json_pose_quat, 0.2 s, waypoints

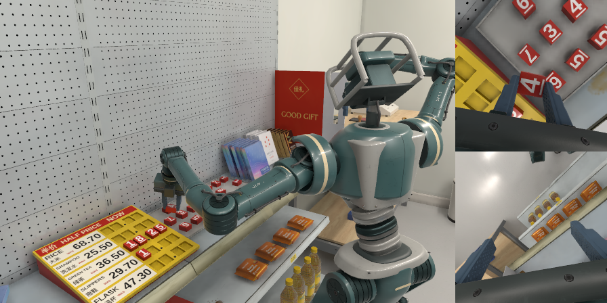R 347 -231 1262, 0 0 -100, 0 100 0, 110. L 328 572 1021, 32 1 -95, -43 -89 -16, 35. Base. Camera -777 798 1561, 89 -35 -30, -38 -92 -4
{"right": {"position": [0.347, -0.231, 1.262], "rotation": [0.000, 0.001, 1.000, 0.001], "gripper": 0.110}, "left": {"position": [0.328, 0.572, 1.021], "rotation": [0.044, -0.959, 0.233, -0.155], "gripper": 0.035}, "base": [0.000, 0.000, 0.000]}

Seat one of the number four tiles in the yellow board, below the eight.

{"left": {"position": [0.275, 0.610, 1.023], "rotation": [0.046, -0.926, 0.339, -0.157], "gripper": 0.025}}
